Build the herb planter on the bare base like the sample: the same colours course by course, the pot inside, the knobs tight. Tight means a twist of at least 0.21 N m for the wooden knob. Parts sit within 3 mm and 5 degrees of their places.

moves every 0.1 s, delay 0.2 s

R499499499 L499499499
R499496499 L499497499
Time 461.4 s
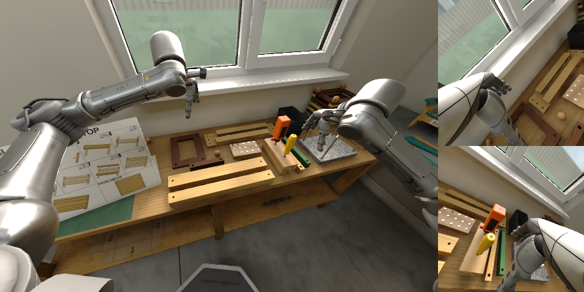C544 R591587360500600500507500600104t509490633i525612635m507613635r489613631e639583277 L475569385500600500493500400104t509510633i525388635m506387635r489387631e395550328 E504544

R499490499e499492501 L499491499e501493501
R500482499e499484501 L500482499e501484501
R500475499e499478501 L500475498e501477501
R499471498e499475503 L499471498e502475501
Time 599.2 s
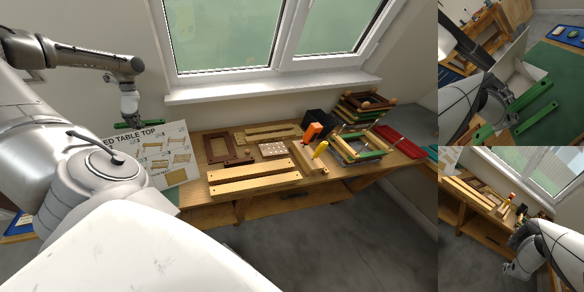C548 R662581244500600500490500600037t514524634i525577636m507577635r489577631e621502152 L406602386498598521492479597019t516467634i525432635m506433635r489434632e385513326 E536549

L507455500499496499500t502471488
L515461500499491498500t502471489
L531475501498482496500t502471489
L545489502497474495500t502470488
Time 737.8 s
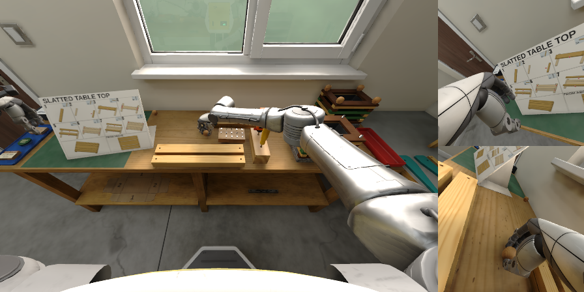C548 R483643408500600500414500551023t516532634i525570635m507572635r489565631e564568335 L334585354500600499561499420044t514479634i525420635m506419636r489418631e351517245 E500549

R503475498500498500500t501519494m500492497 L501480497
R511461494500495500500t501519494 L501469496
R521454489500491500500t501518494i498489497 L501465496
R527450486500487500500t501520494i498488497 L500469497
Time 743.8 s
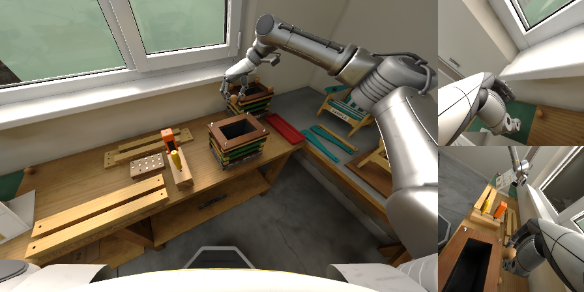C548 R517577390500600500401500488023t515531634i525570635m506571635r489565631e598535331 L295597333481598506594520471044t514479634i525419635m506419636r489418631e351518243 E500549

Rt496519494m501492497 L484540514
Rt496519494 L483538514
Rt495519494 L482536514
Rt495519494 L483533513
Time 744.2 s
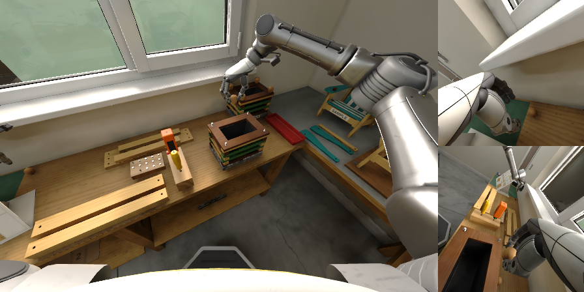C548 R517577390500600500401500488023t515531634i525570635m506571635r489565631e598535330 L290612337482598506594519471044t514479634i525419635m506419636r489418631e348531248 E500549

Rt495519494i499488497 L487526510
Rt495519494 L491517507
Rt495519494 L496506503
Rt495518494i498489496
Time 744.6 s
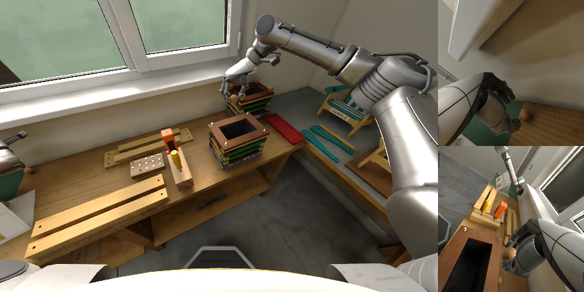C548 R517577390500600500401500488023t515531634i525570635m507571635r489565631e598535330 L283627343482598506594519471044t514479634i525419635m506419636r489418631e348547255 E500549

Rt495518494
Rt495517495i499490497
Rt495519494
Rt495520494i498489497
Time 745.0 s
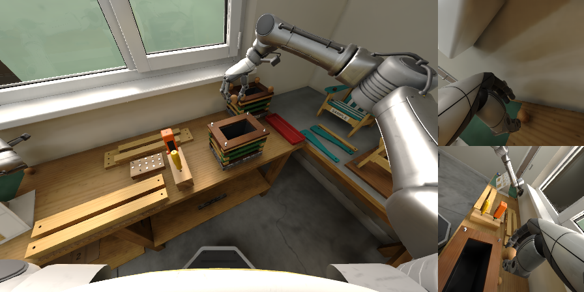C548 R517577390500600500401500488023t515531634i525569635m507571635r489565631e598535330 L282629344481598506594520471044t514479634i525419635m506419636r489418631e348550256 E500549

Rt495520494 L501498500
Rt495519494
Rt495519494
Rt495519494
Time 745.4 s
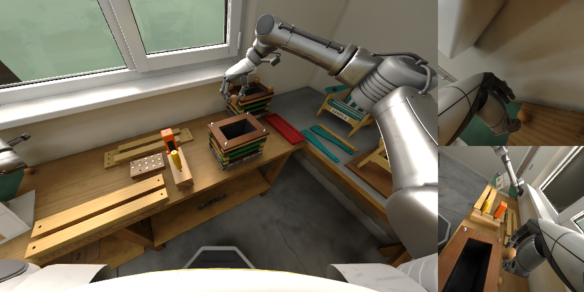C548 R517577390500600500401500488023t515531634i525569635m507571635r489565631e598535330 L281629344481598506594520471044t514479634i525419635m506419636r489418631e348550256 E500549

Rt495519494
Rt495519494 L500499499
Rt495519494m499492497 L498506498
Rt495519494 L495515498e502513510
Rt495519494 L492525498
Rt495519494 L492531499
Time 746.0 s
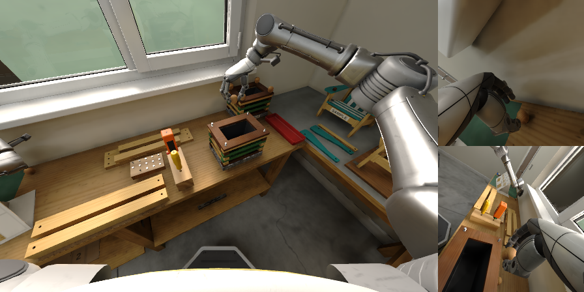C548 R517577390500600500401500488023t515531634i525569635m507571635r489565631e598535330 L280632344481598506594520471044t514479634i525419635m506419636r489418631e348552257 E500549

Rt495519494 L495530498
Rt495519494 L498522498
Rt495519494 L501511498
Rt495519494
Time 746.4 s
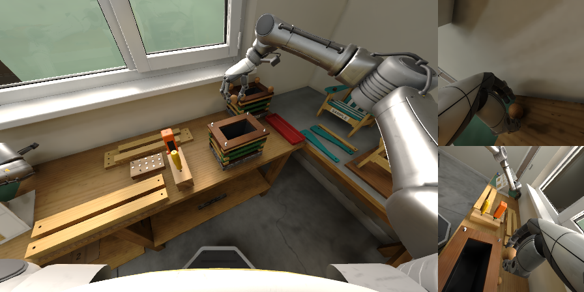C548 R517577390500600500401500488023t515531634i525569635m506571635r489565631e598535330 L278644343482598506594519471044t514479634i525419635m506419636r489418631e350561261 E500549

Rt495519494 Lt500501500
Rt495519494 Lt500501500i500501500m500501500r500501500
Rt495519494 Lt500497500i500505500m500505500r500504500
Rt494519494 Lt501493501i500508500m500508500r500508500
Rt494519494 Lt502490501i500510500m500510500r500510500
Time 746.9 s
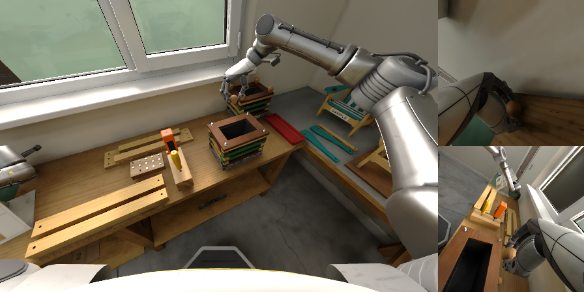C548 R517577390500600500401500488023t515531634i525569635m506571635r489565631e598535330 L278644344481598506594520471042t514478634i525419635m506420635r489419631e350562261 E500549

Rt494519494 L500500499t501491500i500505500m500506500r500505500
Rt494519494 Lt500499500m500505500r500505500
Rt494519494 Lt501490497i499506498m500502498r500505500
Rt494519494 Lt502478493i498512496m500505497
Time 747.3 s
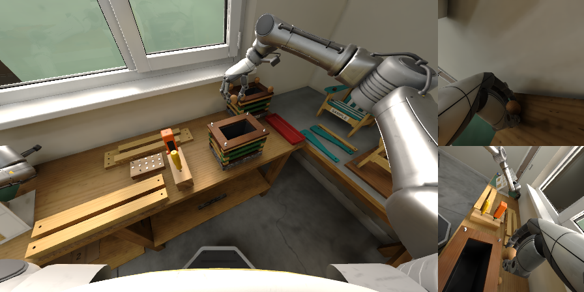C548 R517577390500600500401500488023t515531634i525569635m506571635r489565631e598535330 L277644344481598506594520471027t515472635i525427636m506429636r489428631e350562261 E500549

Rt494519494 Lt503467487i498518494m500508496
Rt494519494 Lt503470488
Rt494519494 Lt502473490r500501500
Rt494519494 Lt501482495i498514496m500506499
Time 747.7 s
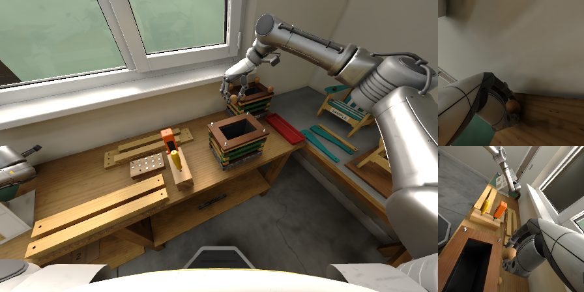C548 R517577390500600500401500488023t515531634i525569635m506571635r489565631e598535330 L278645343481598506594520471022t516467633i525428635m506430634r489433631e350562261 E500549

Rt494519494 Lt501482494
Rt494519494 L501497499t501482494
R506503496500497500500t494519494 L502488500t501482494i498513496m500505498
R512508493500494500500t494519494 L505476500500501500500t501482495
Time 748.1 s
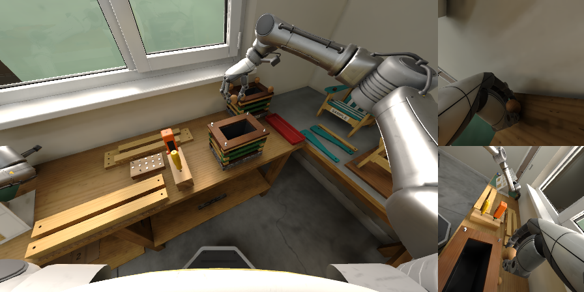C548 R517577390500600500401500488023t515531634i525569635m506571635r489565631e598535330 L278645343481598506594520471022t516468633i525428635m507430635r489434631e350562261 E500549

R522515488500489500500t493519494 L520469503498508500500t501482494
R529521484500485500500t493518494 L539471507497515500500t501481494
R531523483500484500500t494520494i499488496 L552475510496520499500t501479493i498514496
R528521485500485500500t494523492i499487495m500491496 L556478511496521498500t501476492i498516495m500506498
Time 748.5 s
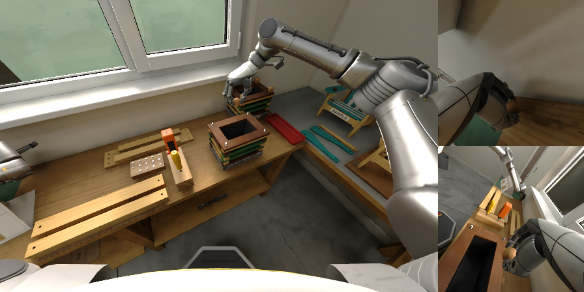C548 R521581388500600500402500480023t515531634i525569635m506571635r489565631e601538329 L281638344481598506592520467022t516468634i525429635m507431635r489434631e349556258 E500549

R522516489500488500500t495526491i498485495m500490496 L556480511495521498500t502473490i498518494m500507497
R515512491499491500500t495528490i498485495m500489496 L556481511496522498500t502471489i498519494
R509506494t495527490m500490496 L556482512496522498500t502472489m499508497
Rt493519494i498490497m500492497 L557483512496522498500t502472489
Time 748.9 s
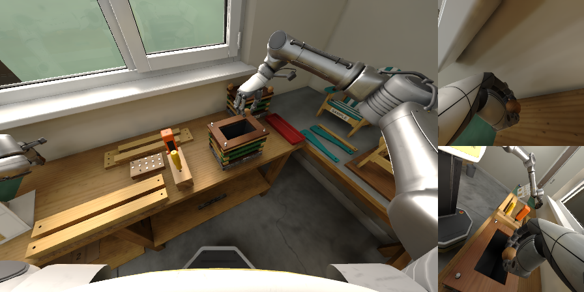C548 R533590382500600500409500459023t515531634i526569635m507571635r489565631e607544326 L304628349484599505577516439022t516468633i526429635m507431635r489434631e347541251 E500549

Rt493518494 L558485512496523498500t501473490i497518494e502485503
Rt493518495e497497502 L558488512496523498500t501474490m500507497
Rt494518494 L559491512497523498500t501475491i497518494m500507498
Rt494518494 L559493512497523497500t501476492i497517495m500506498
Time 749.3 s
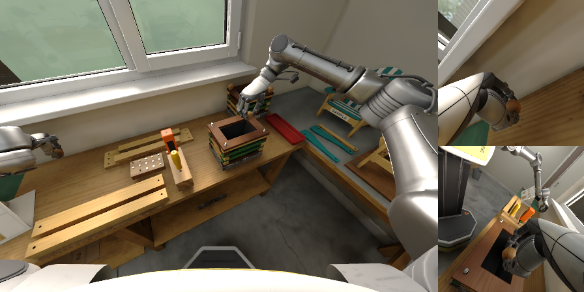C548 R534591381500600499410500457023t515531634i525569635m507571635r489565631e607544326 L327622354486599504555511417021t516467633i526429635m506431635r489434631e348534251 E500549

Rt494518494 L559495512497523497500t500477492
Rt494519494 L560497513497523497500t500477492
Rt494520494 L560499513497523498500t500478493i498516495
Rt494520494i499489497 L559499512497523498500t500480493i499515495m500505498
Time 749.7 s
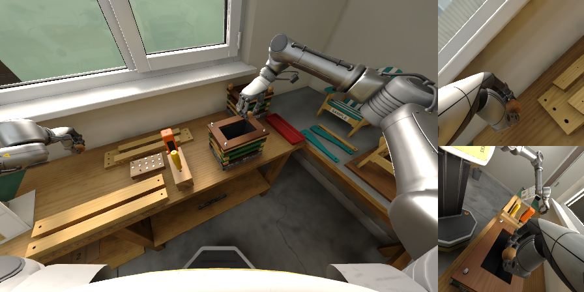C548 R534591381500600499410500457023t515531633i525569635m507571635r489565631e607544326 L348620359490599503530506405022t516467633i525428635m506431635r489434631e348534253 E500549

Rt494520494 L558498512498523498500t500480493
Rt494520494 L558498511498523497500t500479493i498516495
Rt494519494 L559499511498523497500t499479493i498515495
Rt494519494i498490497 L559499512498523497500t500476492i498516495m500506498
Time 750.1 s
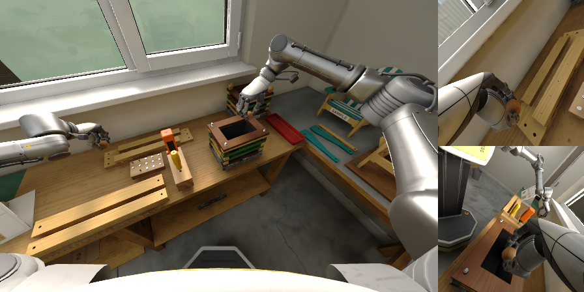C548 R534591381500600499410500457023t515531633i526569635m507571635r489565631e607544326 L371620364493600502498501400022t516468633i526429635m506431635r489434631e348538259 E500549

Rt494519494 L558498512499523498500t500475491i498517495
Rt494519494e497501502 L558498512499522498500t500475491e511511534
Rt494519494 L556499511499522498500t500475491
Rt494519494 L554498511499521498500t500476491
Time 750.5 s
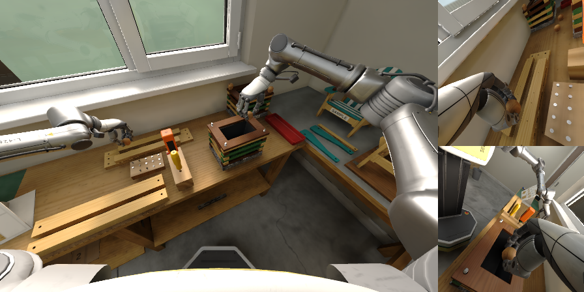C548 R534591381500600499410500457023t515531634i526569635m507571635r489565631e607544326 L395620369496600501466499406022t516468633i526429635m506431635r489434631e351543269 E500549

Rt494519494 L544498509499517498500t499476492
Rt494519494 L532498506500512498500t499477492
Rt494519494 L517499502500507499500t499479493i498516495m501505498
Rt494519495 L506499500t498486496i498512497m501503499
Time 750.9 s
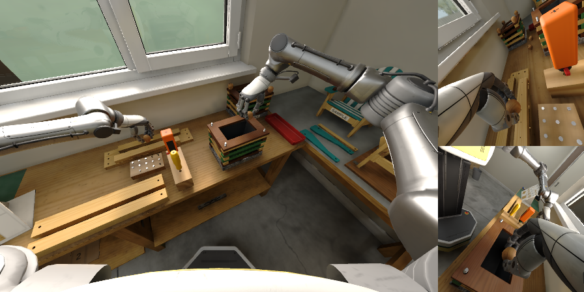C548 R534591381500600499410500457023t515531634i526569635m507571635r489565631e607544326 L416620374499600500440499420022t516467633i526429635m506431635r489434631e356547282 E500549

Rt494519495 Lt498486496
Rt494519494 Lt498486496
Rt494518494 Lt498485495i498511496
R501497499t494518494i498491497 L501496499t498485495
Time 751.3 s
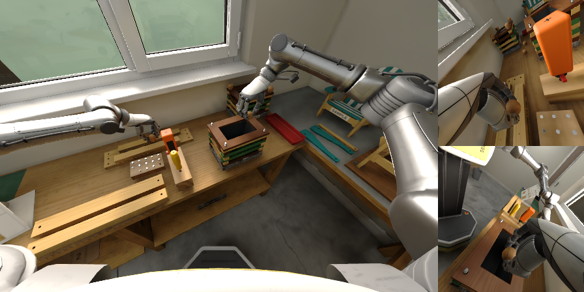C548 R534591381500600499410500457023t515531634i526569635m507571635r489565631e607544326 L421620375500600499435499424022t515469634i525429635m507431635r489434631e357548285 E500549

R501492499t494517495e497493502 L501491499t498484495e501493502
R501485499t494518495e497487502 L501484499t498481494i498513496e502486502
R500478498t494519494i498490497e497481502 L501478498t498481494m500504499e502480502
R500474498t494519494e497477502 L501474498t498480494e501477502
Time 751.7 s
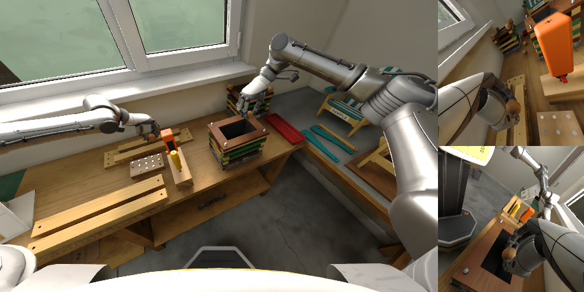C548 R534590381500600499410500457023t515531634i526569635m507571635r489565631e607542326 L421619375500600500436500423022t515469634i525429635m507431635r489434631e357546285 E500549

R501471499t494519494e497476502 L501472499t498480494e501476502
R501472499t494519494e497477502 L501472499t498481494e501477503
R501476499t494519494e497480502 L501476499t498481494e501480502
R501480499t494519494e497481502 L501480499t498481494e501482503
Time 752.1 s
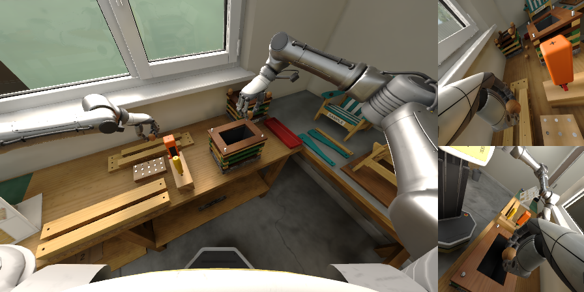C548 R534590381500600499410500457023t515531634i525569635m507571635r489565631e607542326 L421618375500600500436500423022t516468634i525429635m507431635r489434631e357545285 E500549

R501482499t494519494e497483502 L501483499t498481494e502484503
R501479498t494519494e497481502 L500479499t498481494e502481502
R501477498t494519494e497479502 L500476499t498481494e502479502
R501475498t494519494e497477502 L501474499t497481494e502477502
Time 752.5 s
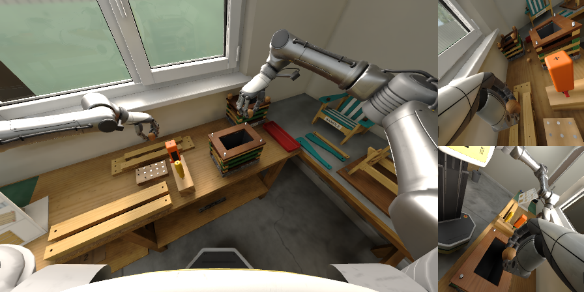C548 R534589381500600499410500457023t515531634i525569635m507571635r489565631e607542326 L421618375500600500436500423022t516468634i525429635m507431635r489434631e357546285 E500549

R501475498t494519494e497477502 L502475498t497481494e502477502
R501475499t494519494e497477502 L501475499t497481494e501478503
R501479499t494519494e497481502 L501479499t497481494e501482502
R501481499t494519494e497482502 L501480499t497481494e501483503
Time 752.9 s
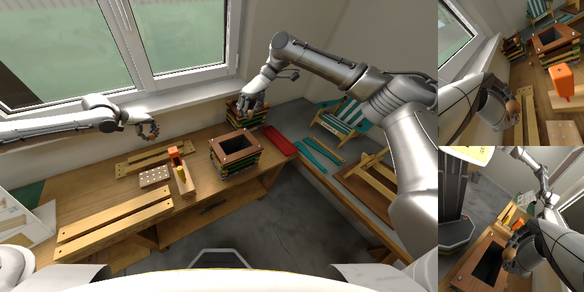C548 R534590381500600499410500457023t515531634i525569635m507571635r489565631e607543326 L421618375500600500436500423022t516468634i525429635m507431635r489434631e357546284 E500549

R501482499t494519494e497484502 L501482499t497481494e501484503
R501482499t494519494e497485502 L501482499t497481494e501485503
R501484498t494519494e497486502 L501483498t497481494e502486502
R501486498t494519494e497485502 L501485498t497481494e502486503
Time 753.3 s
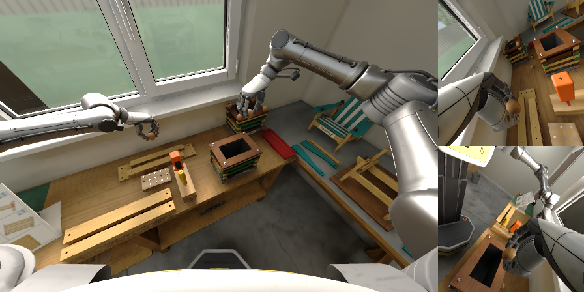C548 R534589381500600499410500457023t515531634i525569635m507571635r489565631e607541326 L421618375500600499436499423022t516468634i525429635m507431635r489434631e357545284 E500549

R501490498t494519494e498490502 L501490499t497481494e502491503
Rt494519494e498495502 L501496499t497481494e502496504
Rt494519494 Lt497481494i499513496
Rt494519494 Lt497481494
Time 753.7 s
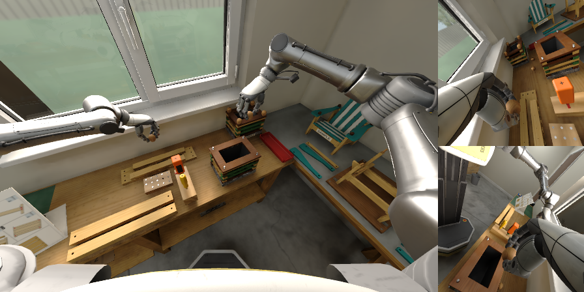C548 R534592381500600499410500457023t515531634i525569635m507571635r489565631e607544326 L421620375500600499436500423022t516468634i525429635m507431635r489434631e357548285 E500549

Rt494519494 Lt496481494
Rt494519494 Lt496481494
R503504497501498500500t494519494 L506499499501498500500t496481494
R507516496501496500500t494519494 L516502500501495500500t496481494
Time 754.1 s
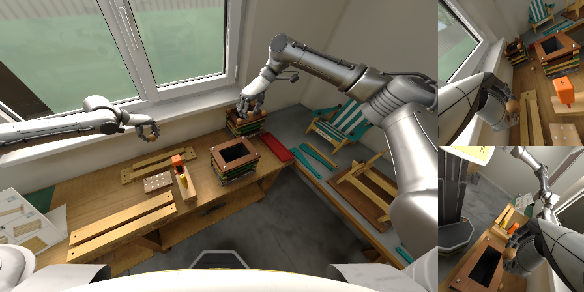C548 R534591380500600499410500457023t515531634i525569635m507571635r489565631e607543325 L421620375500600499436499423022t516468634i526429635m507431635r489434631e357547284 E500549

R513531493500493500500t494519494 L529505501502491500500t496481494
R519544491500490500500t494519494 L542508502503486500500t496482494
R522551489500489500500t494519494 L551509503504483500500t497478493i498515496m499505498
R523554488500488500500t494519494e502526496 L555509503505482500500t497475492i498516495m499506498
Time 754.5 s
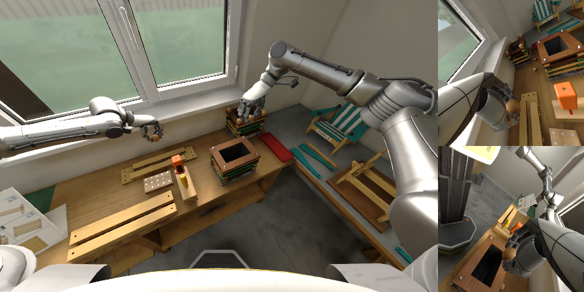C548 R536598380500600500412500452023t515531634i525569635m507571635r489565631e609547325 L426621376500600501441501419022t516468634i526429635m507431635r489434631e358551287 E500549

R522553489501488500500t494521493i499489496 L555509503506482500500t498472490i497518494m500507497
R521550489501489500500t494521493 L554510502505483499500t498473490
R518543490500490500500t495524492i498487496m499491497 L553510502505483499500t498473490i497519494m500508497r500501500
R514533492500492500500t494521494i498489497 L553510502505483499500t497474491
